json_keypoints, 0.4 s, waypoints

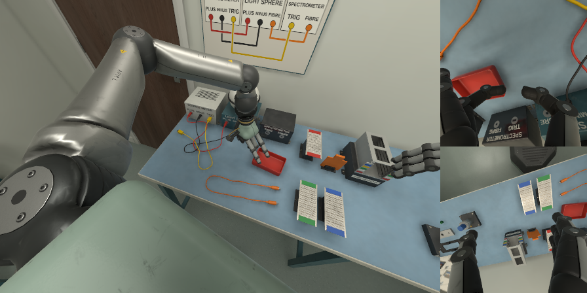R 496 -261 1169, 0 0 -100, 0 100 0, 126, tips 0 -75 145, 23 74 147, 0 74 147, -23 74 147. L 554 192 927, 8 -10 -99, 36 93 -7, 24, tips 0 22 129, 23 -102 129, 0 -20 131, -23 -102 129. Base. Head 33 51. Camera 119 41 1476, 52 34 -78, 55 -84 0
{"right": {"points": [496.3, -260.5, 1289.5, 495.9, -333.6, 1169.5, 496.0, -187.5, 1169.4], "thumb": [0.0, -75.3, 145.1], "index": [23.0, 73.6, 146.7], "middle": [0.0, 73.6, 146.7], "ring": [-23.0, 73.6, 146.7]}, "left": {"points": [545.4, 203.8, 1046.5, 562.4, 212.3, 926.0, 546.6, 171.5, 928.9], "thumb": [0.0, 21.7, 128.7], "index": [23.0, -102.0, 129.5], "middle": [0.0, -19.9, 131.0], "ring": [-23.0, -102.5, 129.3]}, "base": [0.0, 0.0, 0.000], "head": [0.577, 0.893]}

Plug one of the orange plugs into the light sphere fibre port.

{"right": {"points": [495.3, -259.8, 1290.2, 495.3, -332.9, 1170.2, 495.4, -186.8, 1170.2]}, "left": {"points": [504.9, 109.6, 1047.2, 521.7, 111.3, 926.4, 489.3, 81.6, 929.5], "thumb": [0.0, 21.4, 128.7], "index": [23.0, -102.4, 129.2], "middle": [0.0, -19.7, 131.0], "ring": [-23.0, -103.0, 129.3]}, "head": [0.574, 0.893]}
